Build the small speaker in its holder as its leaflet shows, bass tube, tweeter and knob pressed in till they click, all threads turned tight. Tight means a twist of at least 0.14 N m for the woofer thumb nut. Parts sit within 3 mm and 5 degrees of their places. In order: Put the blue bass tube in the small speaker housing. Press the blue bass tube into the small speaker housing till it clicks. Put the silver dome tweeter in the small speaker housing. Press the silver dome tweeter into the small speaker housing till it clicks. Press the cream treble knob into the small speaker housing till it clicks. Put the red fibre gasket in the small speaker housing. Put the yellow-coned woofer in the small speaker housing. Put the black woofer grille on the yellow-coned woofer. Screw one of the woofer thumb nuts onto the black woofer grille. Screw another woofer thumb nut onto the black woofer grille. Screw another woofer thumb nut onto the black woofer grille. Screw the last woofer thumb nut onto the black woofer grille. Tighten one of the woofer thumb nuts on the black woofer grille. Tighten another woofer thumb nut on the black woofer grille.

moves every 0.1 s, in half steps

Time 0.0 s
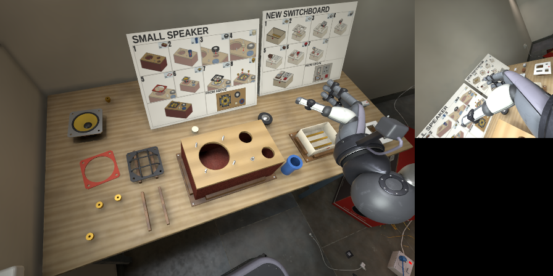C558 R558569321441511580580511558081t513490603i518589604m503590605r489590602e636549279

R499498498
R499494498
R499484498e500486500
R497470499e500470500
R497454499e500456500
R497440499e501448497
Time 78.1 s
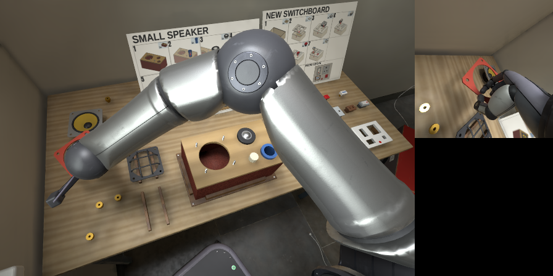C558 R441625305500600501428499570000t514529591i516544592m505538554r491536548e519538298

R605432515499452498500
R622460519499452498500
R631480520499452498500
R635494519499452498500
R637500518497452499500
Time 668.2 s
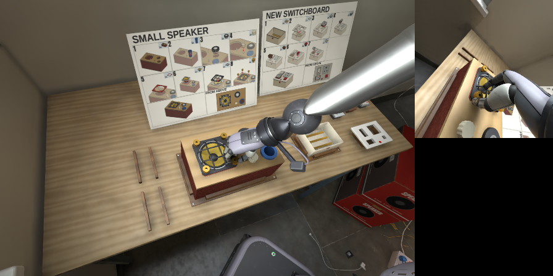C558 R529622309500600500400500497007t512525605i513552605m505537562r492534555e599520313

Rt502517494i503486495m500500499r500500499
Rt504529487i505475488m501500497r500500497
Rt505535482i506469482
Rm500500497
R497498499i506470483m500500497r500500498
Rr500500498
Rm500500497r500500498
hold
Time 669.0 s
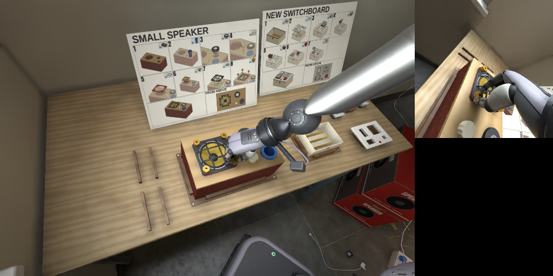C558 R530622309500600500400500497004t511527604i513551605m505537556r492534550e599520314

Rt507533483m500500498r500500498
Rm500500498
R497498499500502500500
R497498499500510500500m500501498r500501499
R497500499500518500500
R499500498502524499500
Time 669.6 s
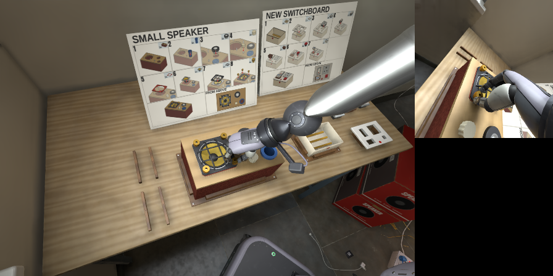C558 R530622309500600500400500503005t511527604i514550605m505538553r492535548e598519313

R499498498502524499500i506471484r499501499
R499498498500518500500
hold
hold
Rt510533483
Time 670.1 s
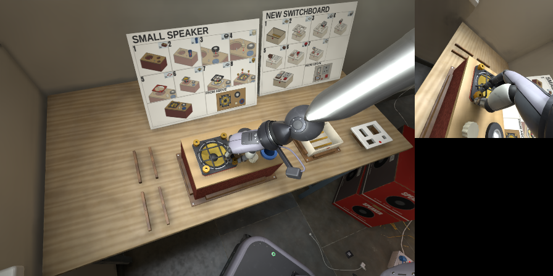C558 R530622309500600500401500512004t510527604i514550605m505538553r491536547e596518310

hold
hold
R498498501502506499500
R497498499502516499500
R499500498500524500500
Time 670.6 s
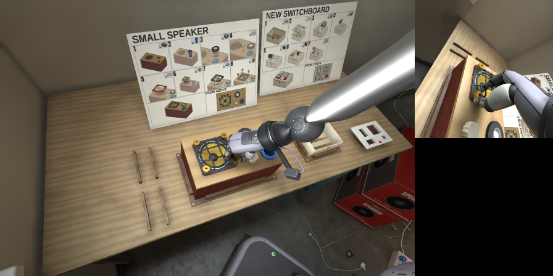C558 R530622309500600500401500517005t511527604i514550605m505538553r491536547e595517309

R499500498500526500500
R499500498500522500500
hold
hold
Rt510534482
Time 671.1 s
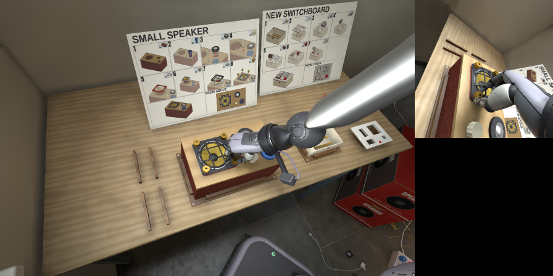C558 R530622309500600500404500528004t510527604i513550605m505538553r491536547e593516306

hold
hold
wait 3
R498500501
hold
hold
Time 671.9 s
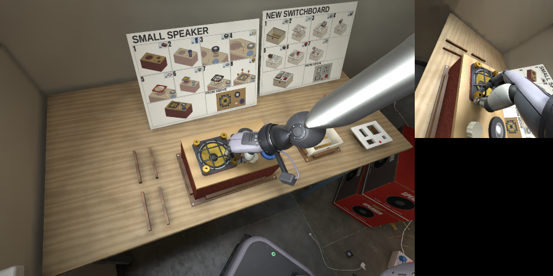C558 R530622309500600500404500528005t511527604i513550605m505538553r491536547e593516306

R497500499500510500500
R497500499500518500500
R497500499500524500500
R499500498500526500500t511534482
R498500501500520500500
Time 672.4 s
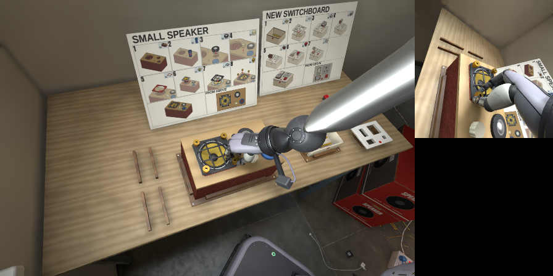C558 R529622309500600500407500538003t516528604i513550605m505538553r491536547e590515303

R501500502t505533483i506472485
Rt495511494i505477486
Rt493506497
Rt494506497
hold
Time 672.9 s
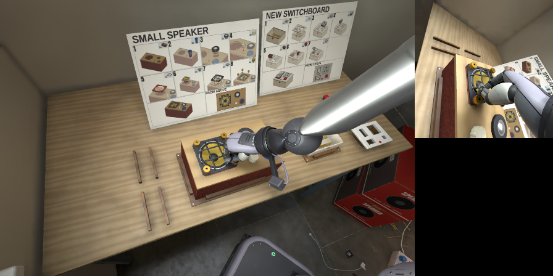C558 R528622310500600500410500543000t523552595i515542602m505538553r491536547e589514302

Rt494507496
R504498499500500500500
hold
R506498498t494505496
Rt494505497i504481487
Ri504481486
Rt493500501i502486490m500501498r500501498
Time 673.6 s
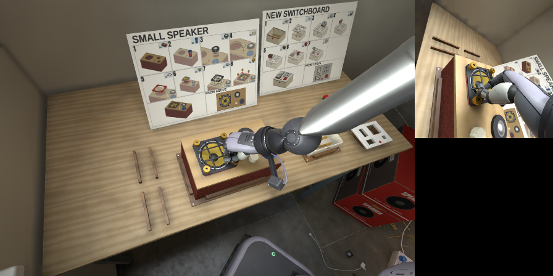C558 R527622310500600500410500543000t523551595i515540601m505538553r491536547e588514301

Rt493494504i501494495
Rt492487507i498502499
Rt491480509i497509502m500500498r500501499
Rt492481509i497508503m500499501r500500501
Rt492482507m500499504r500499503
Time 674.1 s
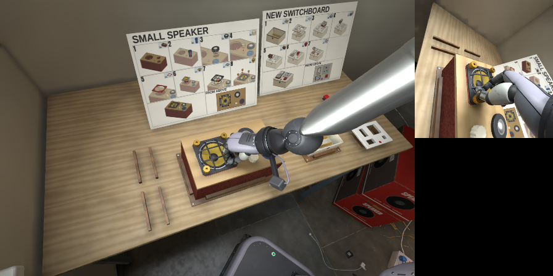C558 R528622310500600500410500543000t522543600i514547602m506538550r491537545e588514301

Rt493491503i499498500m500499505r500498504
R502500499500500500500t495505496i502484493m500499504
Rt498517489i505473485m500500501
Rt498518488i505475485m500500499r500501499
Rt497517490
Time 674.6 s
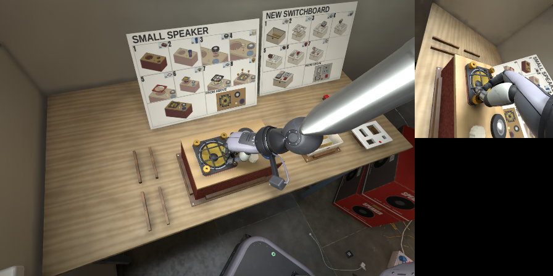C558 R528622310500600500410499543000t522544599i515543602m506537555r491535549e588514301

Ri504478487m500501498r500501498
Rt496515490
Ri503480488
R501498497t496514489
hold
Rt496514490
Rt497513490i502481488
Rt499513490
Rt497508493i500487492m500499501r500500501
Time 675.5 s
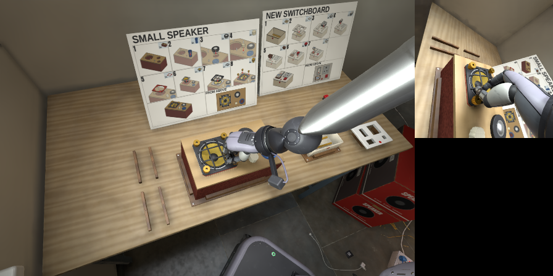C558 R527622310500600500410500543000t524545597i516540601m506538553r491536547e588514301

Rt495492502i497502501m500499504r501499504
Rt493476507i495516506m500499508r501498506
Rt493473507i494522507m500499507r500499505
Rt493479505i495517504m500500505r500499504
Rt492484504i497510501r500499503
